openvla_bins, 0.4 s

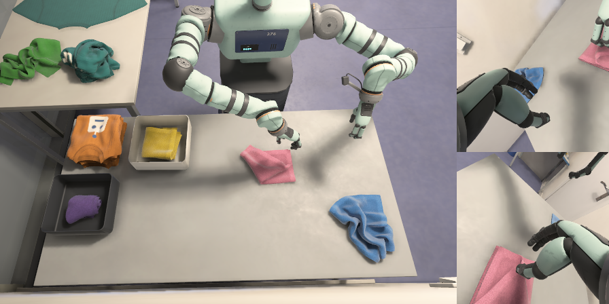R 211 -31 1017, -3 41 91, 97 24 -8, 37, tips 13 15 104, 18 64 105, 4 64 105. L 416 -83 937, 4 34 94, 10 -94 33, 39, tips 12 -14 104, 18 -66 105, 3 -65 105. Base. Camera 1797, -3 -42 -91

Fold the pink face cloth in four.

100 115 136 125 149 158 118 128 128 128 128 128 128 128 128 128 128 128 128 128 128 128 125 128 128 128 128 128 128 128 128 128 128 128 128
